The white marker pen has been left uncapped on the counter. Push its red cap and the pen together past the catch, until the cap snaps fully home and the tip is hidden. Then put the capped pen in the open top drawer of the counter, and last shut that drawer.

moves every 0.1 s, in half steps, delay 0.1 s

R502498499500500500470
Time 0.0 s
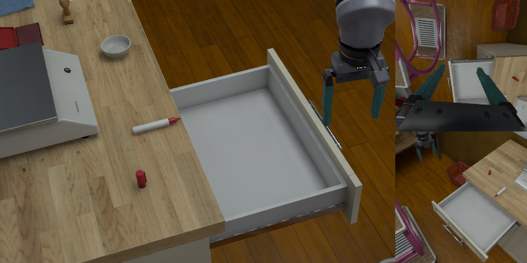C544 R558713471500600500401500485080e645621505

R497502503500502503500
R488506510498506504500
R472516523496514508500
R453526534493522514500
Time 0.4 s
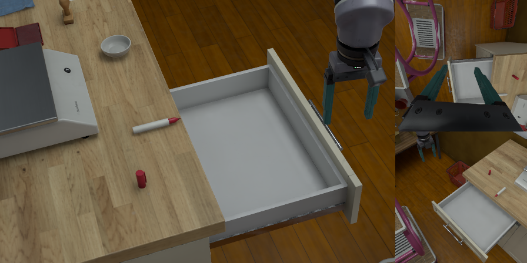C544 R555715473497600499401497490050e644621506

R438536547491530518500
R427542556490536522500
R422544560487536524500
R421544561484538524500
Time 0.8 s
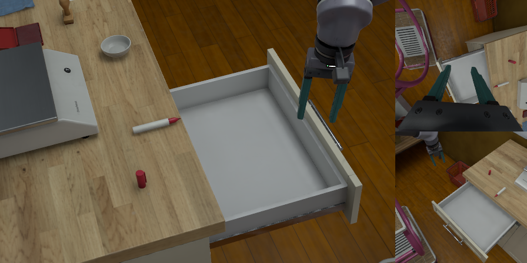C544 R540724485481598494403482515050e639623509

R419544563482538523500
R420544560481536521500
R421544561480536522500
R421544561480534522500
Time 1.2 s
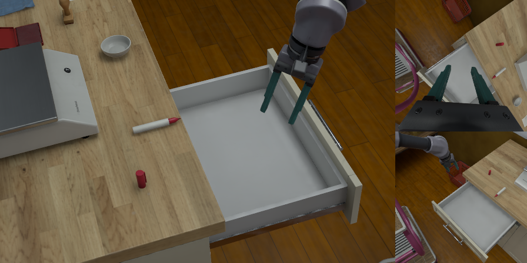C544 R523734498464592488415472544050e631629515

R421544561478532521500
R420544560477532519500
R421544559476530518500
R422544560476526518500
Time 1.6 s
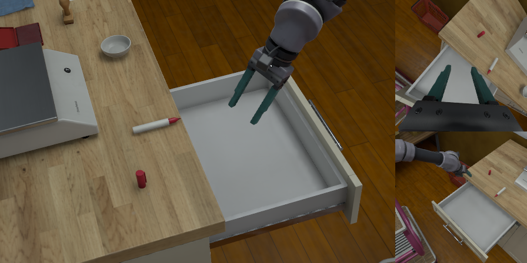C544 R506744512449584484432471567050e620638525

R421544561474526516500
R421542559476524515500
R421542559476522515500
R421542559474522516500
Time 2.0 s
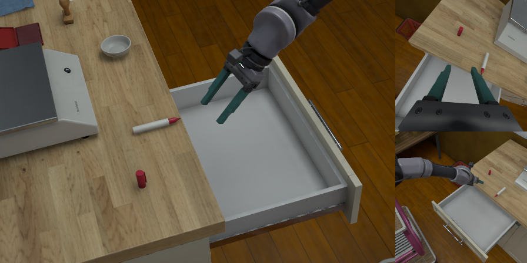C544 R488754525437575480448478583050e610653541

R420544560472522516500
R421542559470522514500
R427538556472518513500
R435532547476516512500
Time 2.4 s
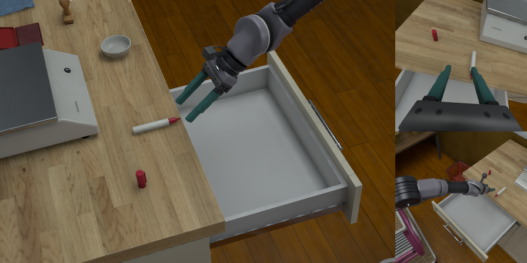C544 R472764538427564477464492593050e603674557

R450524537482512510500
R468514521488508507500
R485506513492504506500
R495500504
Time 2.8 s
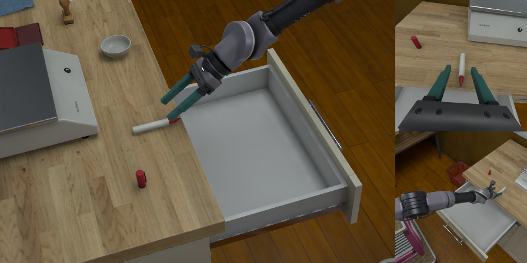C544 R464768544422558476471500596050e600688562

hold
hold
hold
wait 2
R505494496
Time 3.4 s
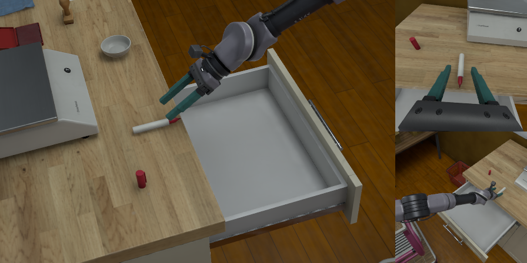C544 R464768544422557476470500596050e600688563

hold
R503494497
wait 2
R499502498
R496508498
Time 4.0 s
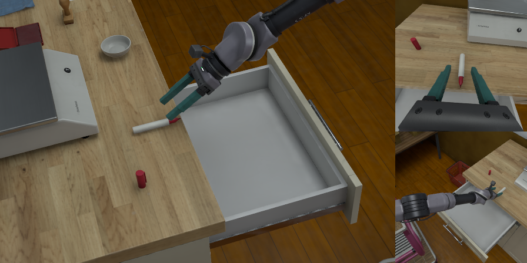C544 R464768544422557476470500596050e600688562

R489518496
R485524494
R484530493
R482530497
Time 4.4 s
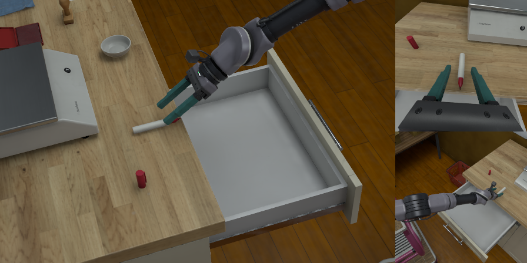C544 R461773543422557476470500595050e598695559

R485526494
R490518498
R495508497
R499504498500502500460
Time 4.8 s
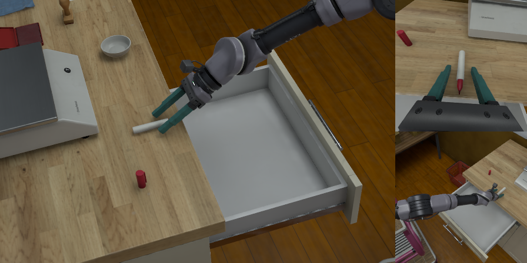C544 R458778543422557476470500595050e596703555

R502500499500500500460
R502496499500500500460
hold
R502496499500500500460
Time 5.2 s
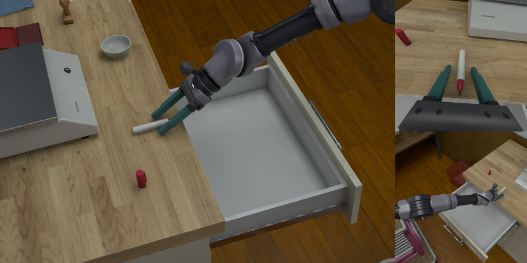C544 R457779543422558476471500596027e596703555

R502496499500500500483
hold
R503490497501500502500
R504484499504498502500
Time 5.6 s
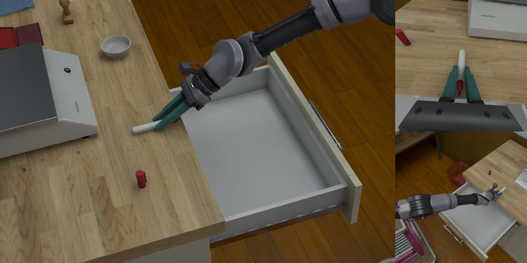C544 R457779543422558476471500596016e596703555

R506476495511492501500
R507474489523486502500
R508472485539474506500
R510472481553464507500
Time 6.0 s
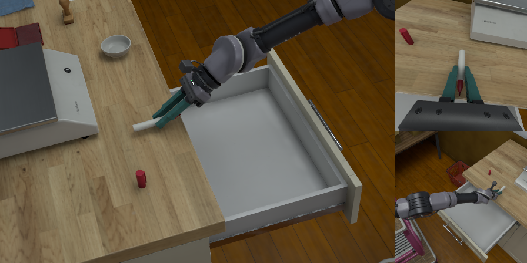C544 R458775541423559477463488592016e596697553

R512476477562456508500
R512476474567452509500
R513480476569450507500
R512480477569448507500
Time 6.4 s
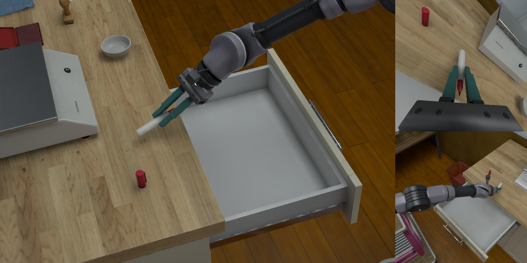C544 R460770537426564481439448560016e596690547

R512480477568446506500
R512480477566446504500
R513484476565444503500
R513486476565442503500
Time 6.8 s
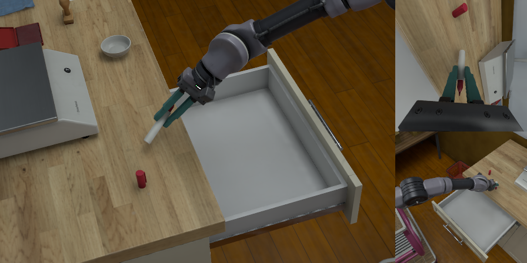C544 R462767532430570486429430500016e597685541

R513488476562442503500
R512490474561442501500e501494486
R512492477562440500500
R512492477561438498500
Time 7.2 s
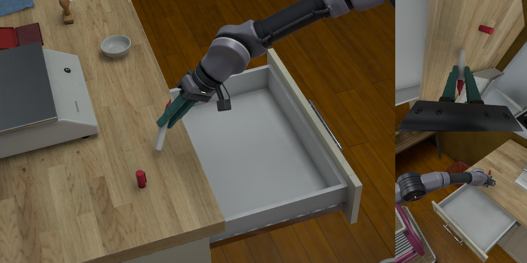C544 R464765527435575490443443440016e597683538

R512492474558438498500
R512492477557438496500
R510492478551442496500
R509492482544450497500
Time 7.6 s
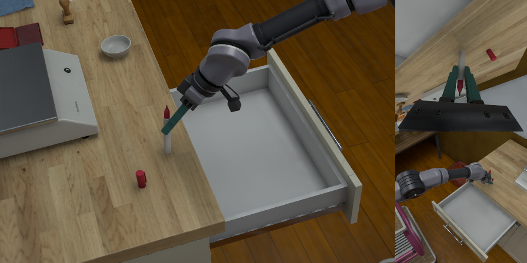C544 R466764522440580495480479404016e596683534

R507494486530464498500
R505494491520478499500
R505498496510490499500
hold
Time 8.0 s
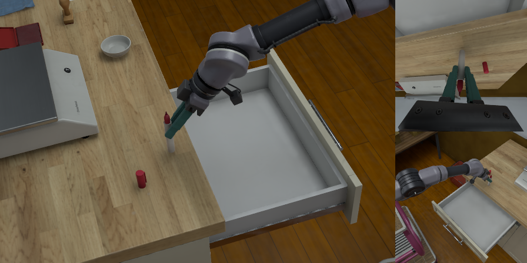C544 R467763519443582498503500400016e596683532

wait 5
R503496500
hold
hold
hold
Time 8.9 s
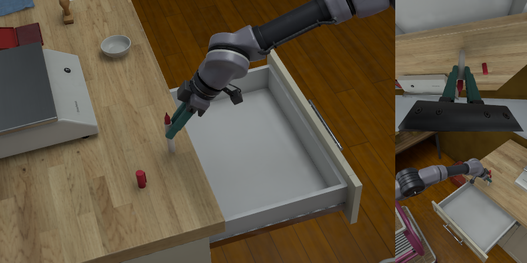C544 R467763520443582498503500400016e596683532

R502500499
R502504499
R503508500
R503510500
R503510500
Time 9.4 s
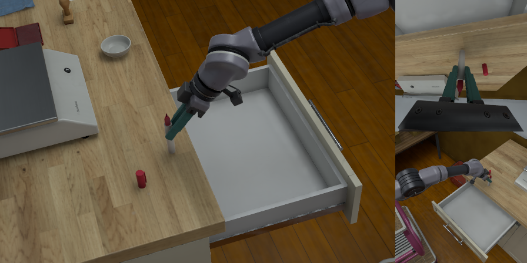C544 R467765520442582498503500400016e596684532

R502506499500500500529
hold
hold
hold
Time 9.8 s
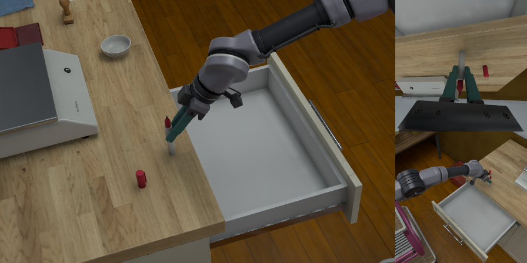C544 R467766520442582498503500400016e596685532

hold
hold
hold
R507490499
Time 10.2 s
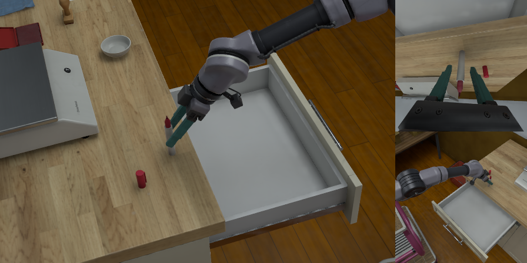C544 R467767520443582498503500400045e596685532

R513482500
R518466500
R524454501
R531444500
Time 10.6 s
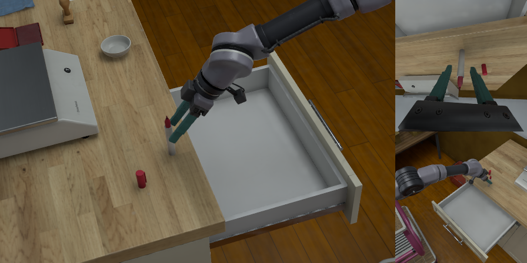C544 R471761520442582498503500400045e598676533

R534438500
R536432499
R536434499
R527440495498500501500
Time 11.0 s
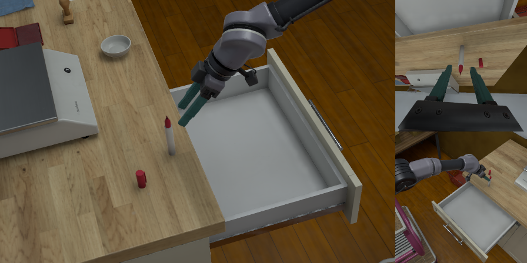C544 R478747520442582498503500400045e605661534

R515450487500500506500
R491464474501500510500
R471478459499498514500
R453492451500500518500
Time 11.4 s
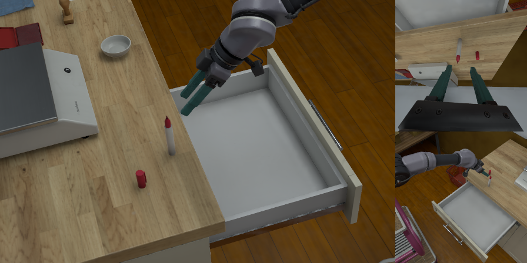C544 R476740515437578497504500400045e607658531

R443500448501500523500
R444512443499500524500
R447522453499500524500
R457538458499500524500
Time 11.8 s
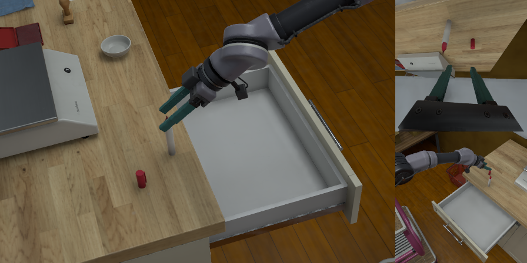C544 R464743504425566497504500400045e602668521

R466552469498500523500
R472562474498500523500
R476568478500500521500
R481564477500500518500
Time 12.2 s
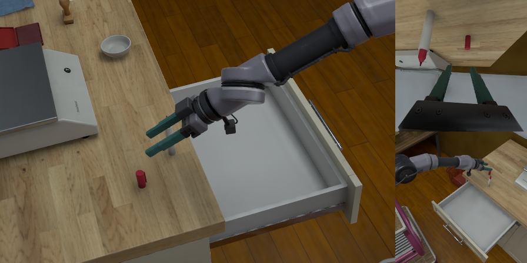C544 R457756498416554497504500400045e599682509

R483552483499500517500
R488536486500500513500
R494520492501500510500
R497508497
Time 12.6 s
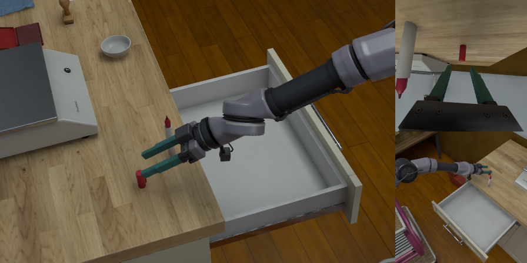C544 R454765496411546496504500400045e598694499

hold
hold
hold
R502502499
R497510500
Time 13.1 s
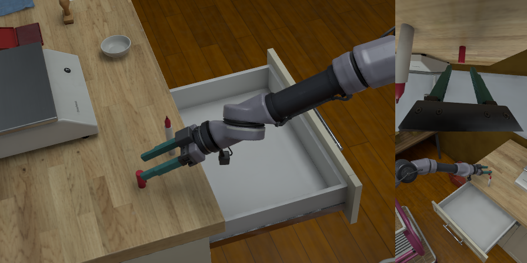C544 R453766496411545496504500400045e598696499

R494518500
R491524502
R492526499
R492522499
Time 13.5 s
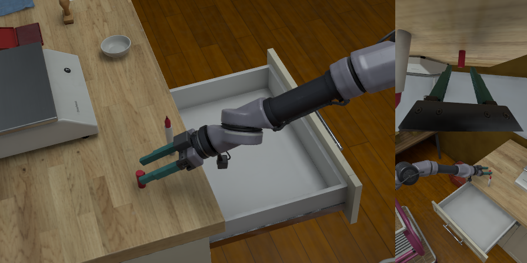C544 R451770496411545497504500400045e597702501

R496516498
R498508501
hold
hold
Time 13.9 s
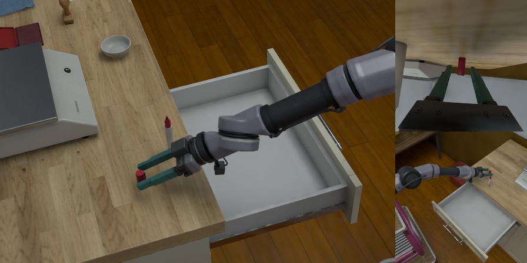C544 R450774496411545496504500400045e596706502

R502496499500500500460
R502496499500500500460
R502496499500500500460
hold
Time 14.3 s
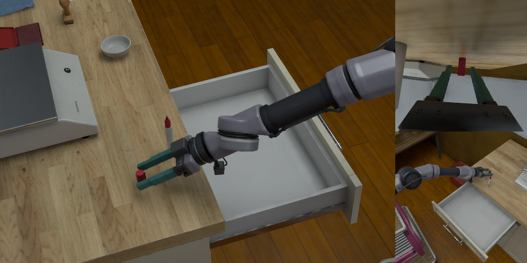C544 R450774496411545496504500400045e596706503

hold
R503498497500500500471
R503498497
hold
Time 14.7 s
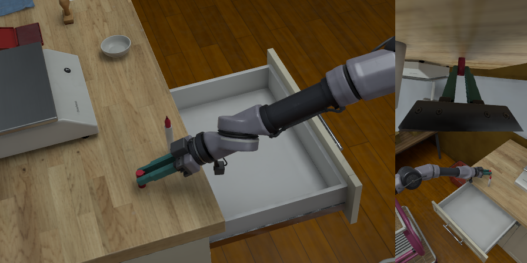C544 R450774496411545496504500400017e596706502

R503496500
R503490500
R505478503
R511462509
R517446520
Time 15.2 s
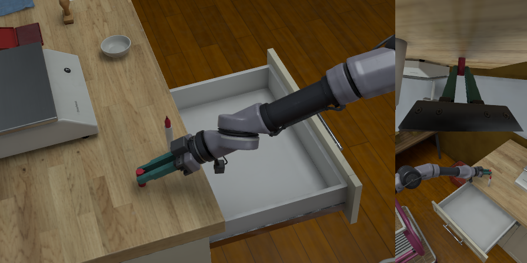C544 R451771496411545496504500400017e597701502

R524430532
R532420544
R536416548
R535418551
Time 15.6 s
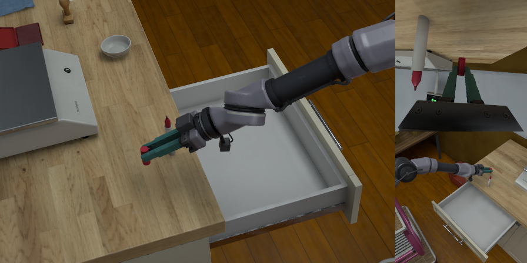C544 R456756504411545497504500400017e600680504

R535428551e523416525
R536444548e524432522
R530464542e517450520
R525482536e513466518
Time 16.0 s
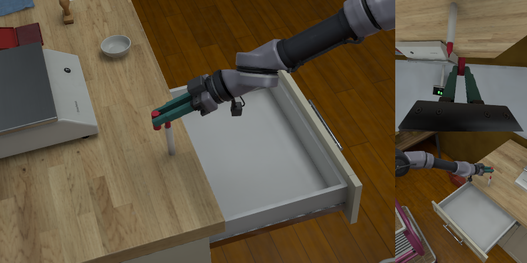C544 R463743515411545497504500400017e605665509

R519492526
R514496517
hold
hold
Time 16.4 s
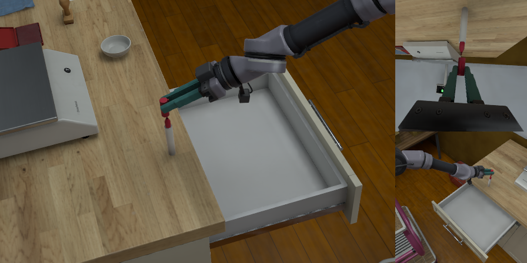C544 R466742520411545496504500400017e606662511

hold
R503502500
R504506502
R504514502
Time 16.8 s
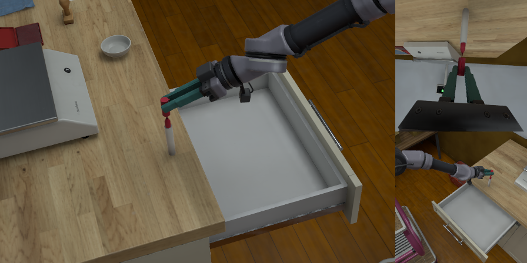C544 R467743520411546497504500400017e606663511

R503518500
R503522500
R503524500
R503526500
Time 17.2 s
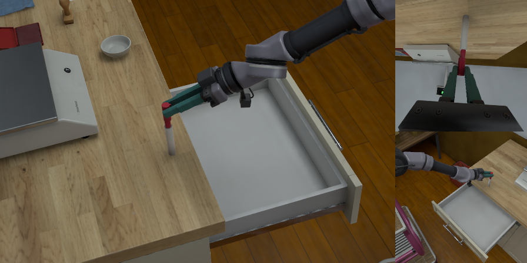C544 R467748520411546496504500400017e604666510

R502524499
R502522499
R503524497
R504530499
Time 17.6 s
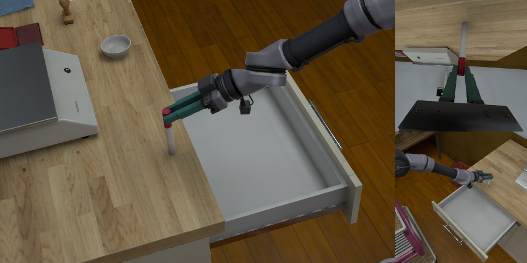C544 R466751520410544496504500400017e603669508

R504534499
hold
R506534500
hold
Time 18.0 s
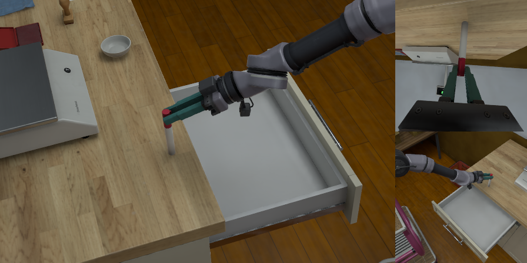C544 R466752520409542496504500400017e603670507

hold
R506524500
R506516500
R506500500495504491500
R508484501488508492500
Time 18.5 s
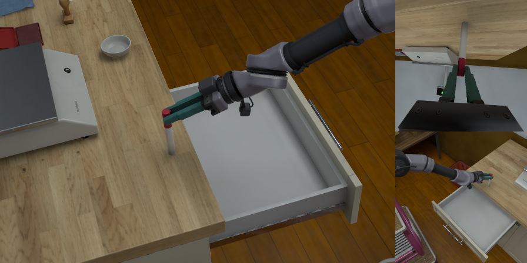C544 R467752520410544497503499400017e603669509

R511472504474518491500
R515468506458528488500
R519478507443538485500
R522490510432546484500
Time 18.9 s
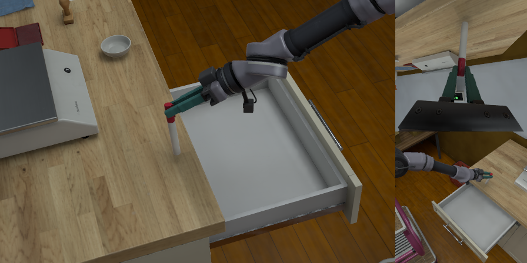C544 R469747522414551500482470406017e605661516

R523498509429552484500
R523498509429556484500
R525500508430560485500
R523498509433560486500
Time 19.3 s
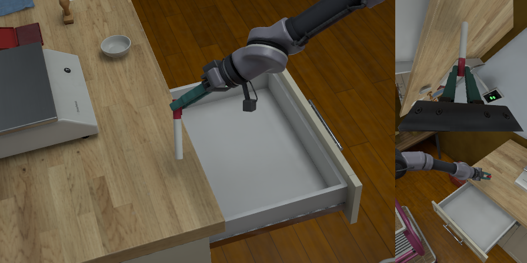C544 R474747524421562504445434448017e607658519

R522496508434562487500
R524498513437566488500
R532506513440568491500
R541516518443570491500e508494472
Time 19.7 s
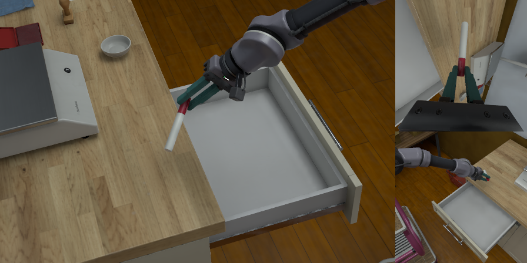C544 R479748526430571508430430514017e609656513

R554530527444570492500e510490478
R568542534444572492500e510490478
R579550538447576493500e510490478
R583554540450576493500e509492479
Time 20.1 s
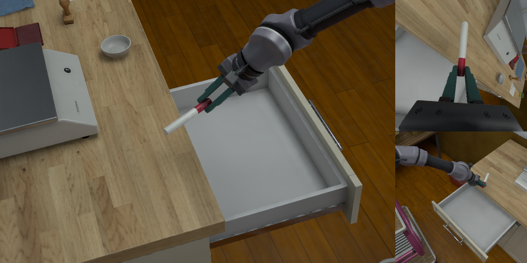C544 R492757533440579512451452573017e611654509

R584558541454578495500e508498478
R584558541455580496500e503502479
R582560541458578496500
R578562536463574497500
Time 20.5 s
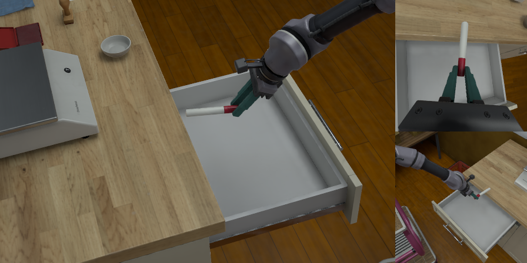C544 R510770542451586516503483599017e612654505

R564570530472562498500
R548580523479546497500
R528594515487528498500
R514600504494512500500
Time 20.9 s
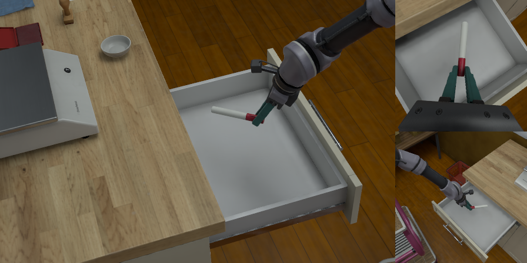C544 R520788547459589518538499593017e608662505

R506600500
R503592500
R502574499
R500554497
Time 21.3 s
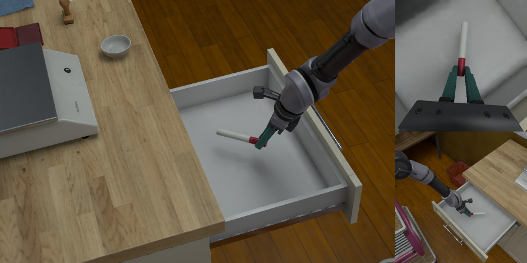C544 R521808547459589518539500592017e601673513

R502534499
R502516499
R502504499
hold
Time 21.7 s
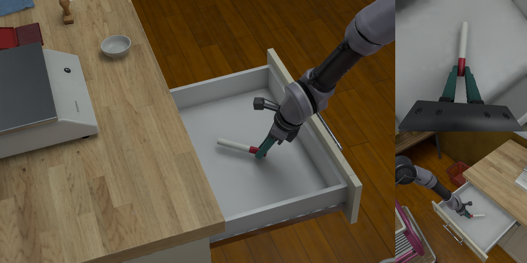C544 R521813547459589518539500592017e599676516

hold
hold
R502500499
R502504499
R503508500499500498500
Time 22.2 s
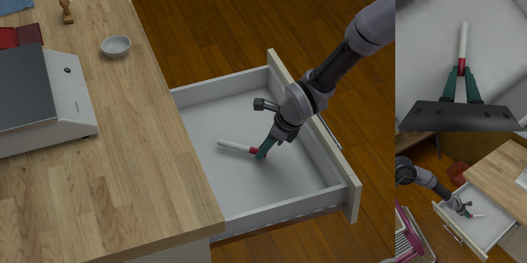C544 R521814547459589518539500592017e599677516

R503512500
R502512499
R502508499500500497521
hold
